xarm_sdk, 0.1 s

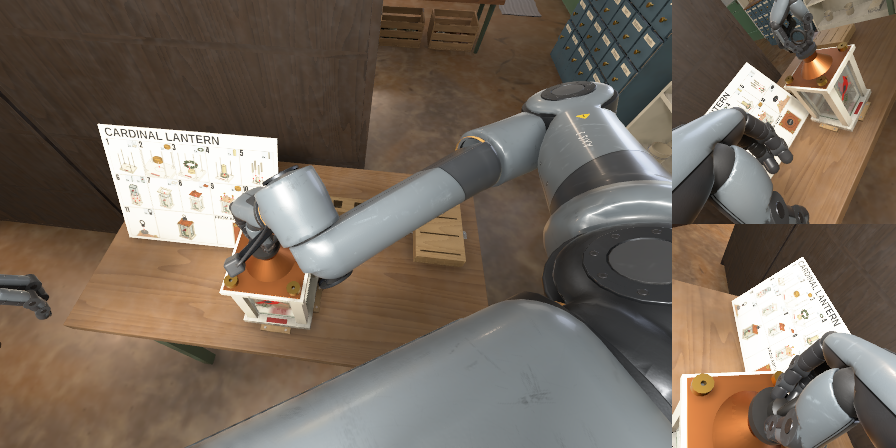R 411 -12 1125, 0 2 -100, 95 33 1, 15, tips 18 29 123, 25 60 125, 6 63 125, -14 43 57. L 384 330 1167, 0 0 -100, -50 87 1, 45, tips 17 -16 123, 26 -77 125, 6 -77 125, -13 -40 66. Base. Head -23 57. Camera 113 -25 1593, 50 -21 -84, -39 -92 0
right.set_servo_cartesian([411.4, -11.5, 1124.9, 179.7, -0.8, 109.0])
right.set_gripper_position(136)
right.move_thumb(17.6, 29.3, 123.2)
right.move_index(24.7, 59.9, 124.7)
right.move_middle(5.6, 62.5, 124.5)
right.move_ring(-13.5, 42.5, 56.9)
left.set_servo_cartesian([384.3, 330.4, 1167.3, 179.6, -0.1, -150.1])
left.set_gripper_position(394)
left.move_thumb(16.9, -16.2, 123.4)
left.move_index(26.3, -77.2, 124.8)
left.move_middle(5.6, -77.2, 124.8)
left.move_ring(-13.1, -40.3, 66.4)
base.move(0.0, 0.0, 0.0)
head.move(-23.0, 57.3)

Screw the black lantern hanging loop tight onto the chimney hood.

right.set_servo_cartesian([414.0, -15.2, 1124.8, 179.5, -0.1, 85.4])
right.set_gripper_position(5)
right.move_thumb(18.2, 42.7, 119.5)
right.move_index(23.8, 51.3, 122.5)
right.move_middle(5.6, 53.6, 120.8)
right.move_ring(-13.3, 42.2, 57.0)
left.set_servo_cartesian([385.2, 329.0, 1167.7, 179.6, -0.1, -150.1])
left.move_thumb(16.8, -16.3, 123.4)
left.move_index(26.8, -77.0, 124.8)
left.move_middle(5.6, -77.1, 124.8)
left.move_ring(-13.3, -40.2, 66.2)
base.move(-0.1, 0.0, 0.0)
